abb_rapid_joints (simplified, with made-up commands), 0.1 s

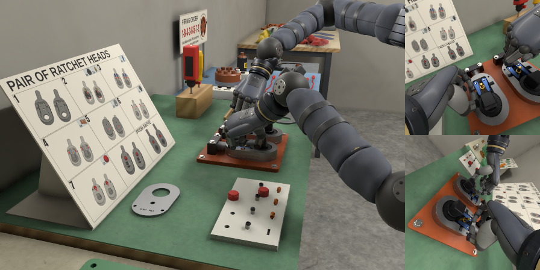R joints 105 72 -121 116 95 -32 -32, 494 -252 46, 24 -5 -97, 40 92 5, 2, tips 18 35 106, 18 59 108, 6 44 74, -10 40 66, -22 39 60. L joints 52 11 -60 99 35 -73 54, 525 -108 37, -9 -33 -94, -93 35 -3, 6, tips 18 -31 106, 18 -60 108, 6 -44 68, -10 -41 61, -21 -40 55. Torso joints 681. Base. Camera 681 778 422, -6 -93 -37, -100 6 0
T_ROB_R: MoveAbsJ [105.4,71.6,-120.9,116.1,94.7,-31.6,-32.4], v10, fine, tool0;
T_ROB_R: g_MoveTo 1.8;
T_ROB_R: Set_thumb [17.6,34.9,106.0];
T_ROB_R: Set_index [18.3,59.4,108.0];
T_ROB_R: Set_middle [5.9,43.9,74.5];
T_ROB_R: Set_ring [-9.8,40.1,65.9];
T_ROB_R: Set_little [-21.6,38.8,59.6];
T_ROB_L: MoveAbsJ [51.5,11.4,-59.7,98.7,35.0,-72.9,54.1], v10, fine, tool0;
T_ROB_L: g_MoveTo 6.0;
T_ROB_L: Set_thumb [18.2,-31.0,106.1];
T_ROB_L: Set_index [18.1,-60.0,108.0];
T_ROB_L: Set_middle [6.4,-44.1,68.1];
T_ROB_L: Set_ring [-9.6,-40.8,60.7];
T_ROB_L: Set_little [-21.3,-40.1,54.9];
Set_torso [681.4];
Set_base [0.0,0.0,0.0];

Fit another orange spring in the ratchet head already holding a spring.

T_ROB_R: MoveAbsJ [106.4,70.7,-121.1,118.5,87.7,-31.0,-20.1], v100, fine, tool0;
T_ROB_R: g_MoveTo 4.9;
T_ROB_R: Set_thumb [17.7,32.7,106.1];
T_ROB_R: Set_index [17.9,61.4,108.0];
T_ROB_R: Set_little [-21.1,38.6,59.1];
T_ROB_L: MoveAbsJ [52.4,11.3,-59.1,98.4,37.6,-74.7,53.5], v50, fine, tool0;
T_ROB_L: g_MoveTo 4.8;
T_ROB_L: Set_thumb [18.2,-32.0,106.7];
T_ROB_L: Set_index [18.1,-61.6,108.0];
T_ROB_L: Set_middle [6.4,-44.1,69.7];
T_ROB_L: Set_ring [-9.6,-40.8,63.7];
T_ROB_L: Set_little [-21.3,-39.1,57.9];
